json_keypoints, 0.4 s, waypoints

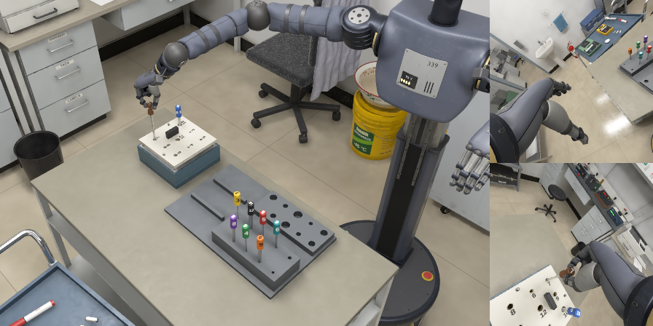R 505 -716 1102, 0 0 -100, 38 -92 0, 6, tips 16 31 125, 15 61 126, 7 44 64, -10 42 57, -21 42 52. L 458 255 1340, 0 0 -100, -98 19 0, 96, tips 15 12 123, 21 -106 124, 4 -106 125, -13 -107 122, -28 -104 102. Base. Camera 1413 362 2143, -58 -44 -69, -60 80 0
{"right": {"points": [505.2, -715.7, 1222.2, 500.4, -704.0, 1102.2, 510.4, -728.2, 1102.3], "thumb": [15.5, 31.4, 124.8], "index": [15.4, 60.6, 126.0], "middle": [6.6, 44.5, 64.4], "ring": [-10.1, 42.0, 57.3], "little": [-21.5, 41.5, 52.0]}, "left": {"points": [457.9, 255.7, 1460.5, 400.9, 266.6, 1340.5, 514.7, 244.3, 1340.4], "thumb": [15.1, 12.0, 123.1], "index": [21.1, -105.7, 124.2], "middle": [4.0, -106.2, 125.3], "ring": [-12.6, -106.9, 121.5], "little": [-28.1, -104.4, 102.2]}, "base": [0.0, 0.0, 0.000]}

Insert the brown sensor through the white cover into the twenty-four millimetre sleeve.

{"right": {"points": [504.8, -715.8, 1183.2, 501.1, -706.9, 1063.2, 508.8, -725.4, 1063.3], "thumb": [16.1, 39.4, 122.6], "index": [17.0, 51.8, 123.7], "middle": [6.6, 44.4, 64.0], "ring": [-10.7, 43.4, 56.3], "little": [-21.2, 41.1, 52.4]}, "left": {"points": [457.5, 255.4, 1460.5, 400.6, 266.0, 1340.5, 514.5, 244.3, 1340.5]}, "base": [0.0, 0.0, 0.001]}
